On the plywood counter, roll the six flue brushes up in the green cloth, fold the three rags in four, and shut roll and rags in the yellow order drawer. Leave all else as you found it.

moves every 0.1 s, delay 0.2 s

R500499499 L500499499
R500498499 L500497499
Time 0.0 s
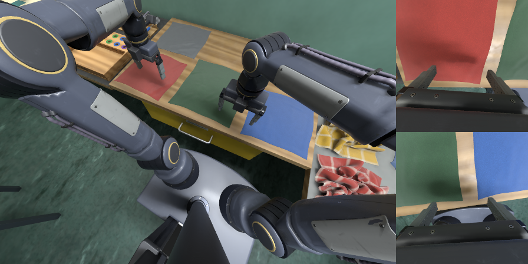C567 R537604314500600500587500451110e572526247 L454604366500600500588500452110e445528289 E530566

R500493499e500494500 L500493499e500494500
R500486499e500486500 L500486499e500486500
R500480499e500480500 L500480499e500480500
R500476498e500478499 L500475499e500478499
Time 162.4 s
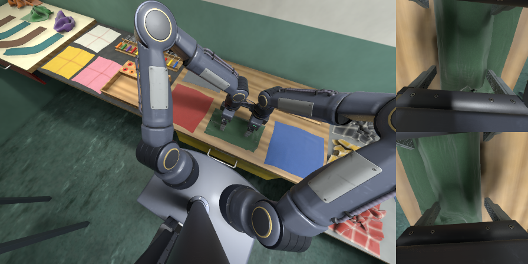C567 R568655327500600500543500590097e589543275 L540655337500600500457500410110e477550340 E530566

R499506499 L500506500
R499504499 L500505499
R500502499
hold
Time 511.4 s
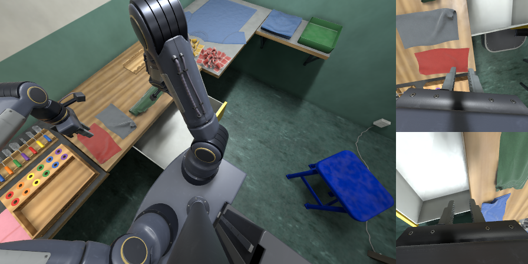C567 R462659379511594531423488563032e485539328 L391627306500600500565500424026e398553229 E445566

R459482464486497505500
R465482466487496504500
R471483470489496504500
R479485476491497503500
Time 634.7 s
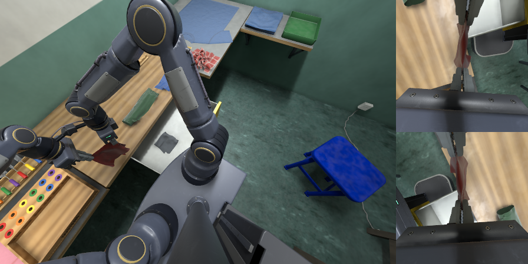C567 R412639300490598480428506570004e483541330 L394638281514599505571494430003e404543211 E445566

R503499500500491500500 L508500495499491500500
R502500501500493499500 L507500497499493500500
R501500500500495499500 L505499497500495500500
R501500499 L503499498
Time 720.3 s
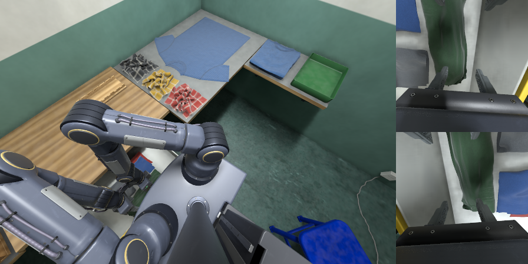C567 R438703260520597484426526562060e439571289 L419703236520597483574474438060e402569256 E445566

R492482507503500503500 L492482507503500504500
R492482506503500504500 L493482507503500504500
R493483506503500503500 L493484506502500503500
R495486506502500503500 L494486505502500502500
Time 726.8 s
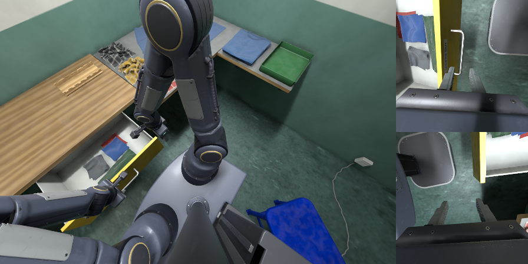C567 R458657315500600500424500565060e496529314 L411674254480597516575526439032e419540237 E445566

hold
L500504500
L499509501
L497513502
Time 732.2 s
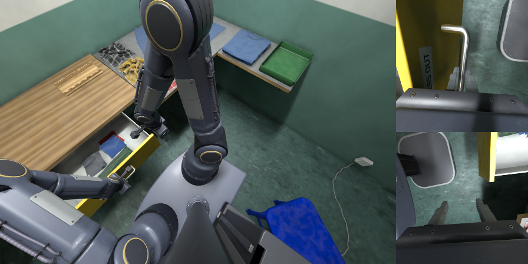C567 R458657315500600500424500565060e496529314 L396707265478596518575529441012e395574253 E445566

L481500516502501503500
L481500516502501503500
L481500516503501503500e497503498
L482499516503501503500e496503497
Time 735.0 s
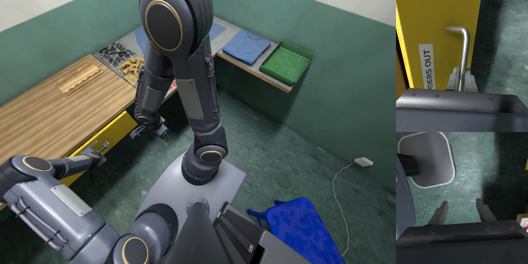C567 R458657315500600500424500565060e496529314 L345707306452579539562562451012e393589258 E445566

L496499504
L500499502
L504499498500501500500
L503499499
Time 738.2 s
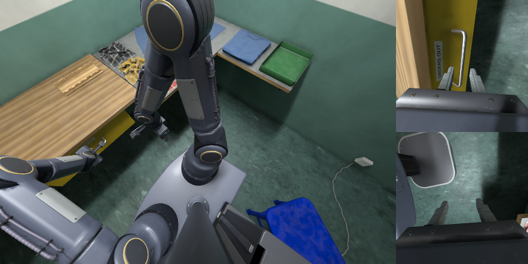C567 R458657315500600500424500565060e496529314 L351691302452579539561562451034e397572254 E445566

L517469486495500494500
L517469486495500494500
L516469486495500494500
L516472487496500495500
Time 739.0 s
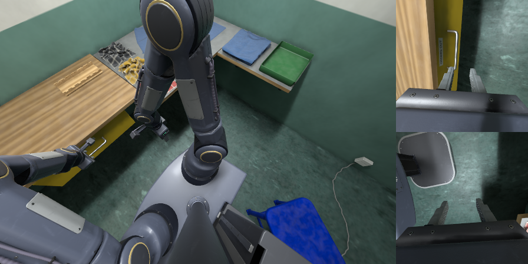C567 R458657315500600500424500565060e496529314 L364668292465589528569545444034e417548251 E445566

L505491495
L503495497
hold
hold
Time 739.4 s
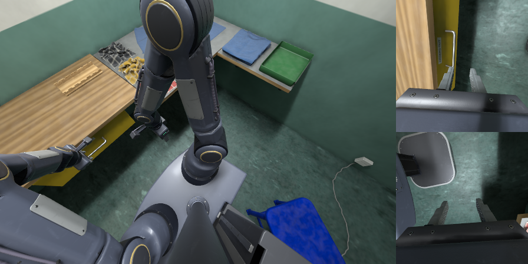C567 R458657315500600500424500565060e496529314 L366664290467590527570543443034e421545250 E445566

hold
hold
hold
hold
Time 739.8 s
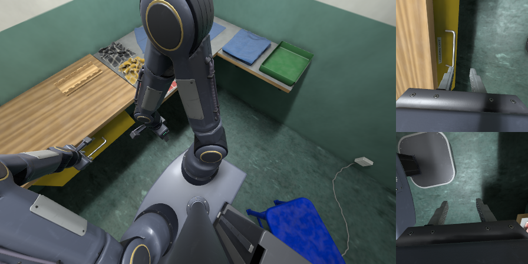C567 R458657315500600500424500565060e496529314 L366664290467590527570543443034e421545250 E445566

hold
hold
hold
hold
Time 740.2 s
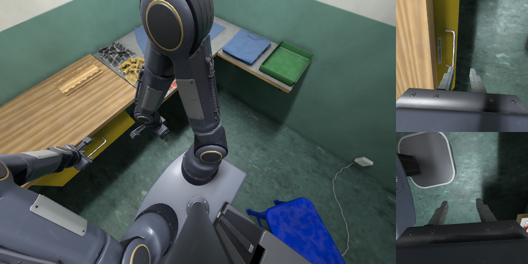C567 R458657315500600500424500565060e496529314 L366664290467590527570543443034e421545250 E445566

done
